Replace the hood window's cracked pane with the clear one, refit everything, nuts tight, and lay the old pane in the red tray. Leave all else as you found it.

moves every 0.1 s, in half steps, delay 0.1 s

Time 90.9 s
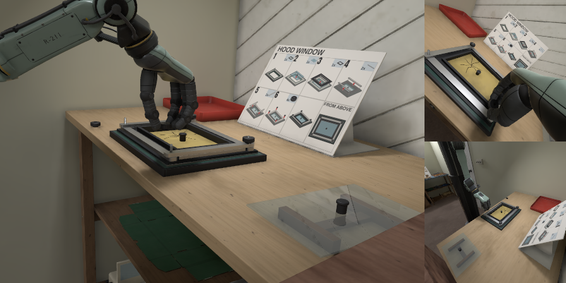C515 R475546459500600499574500567021t519535648i528575650m505575649r484570646e375520428

R439500584502498500500
R439500584
R441500584
R439500584502498502500
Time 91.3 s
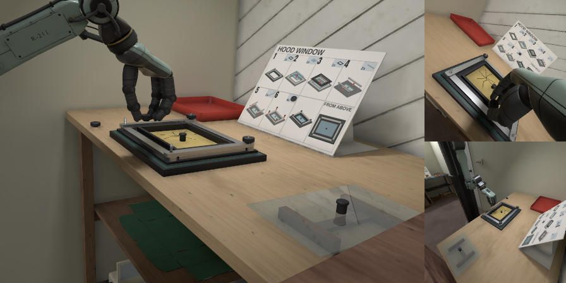C515 R464546476501600499573500568021t519535648i528575650m505575649r484570646e369520427

R439500584
R441502584502498500500
R441500584
R439500584502498500500
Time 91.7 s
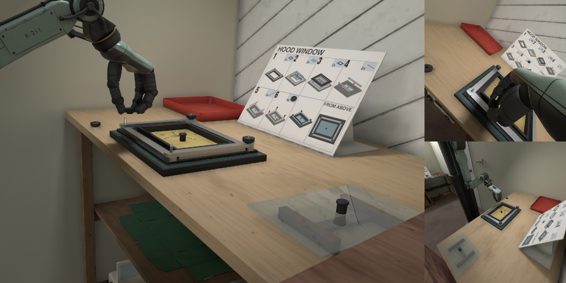C515 R449546497500600499573500569021t519535648i528575650m505575649r484570646e366520426

R439500584
R441500584
R441500584502498502500
R441500584
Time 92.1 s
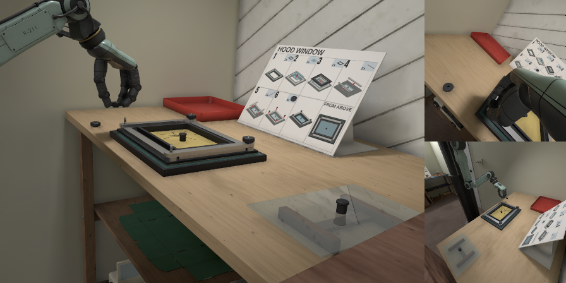C515 R437546514501600499572500569021t519535648i528575650m505575649r484570646e368520428

R439500584
R439498584502498500500
R441500582502496500500
R439500584
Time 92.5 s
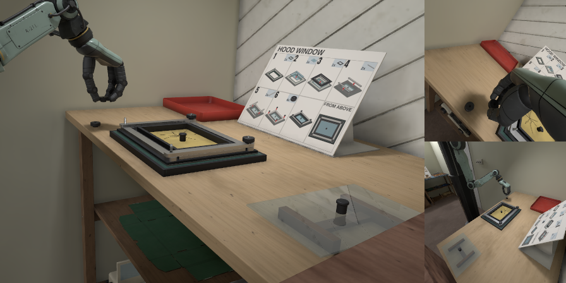C515 R422546535501600499571500570021t519535648i528575650m505575649r484570646e372520439

R439500584
R441500584500498502500
R441506582
R441514580502498500500
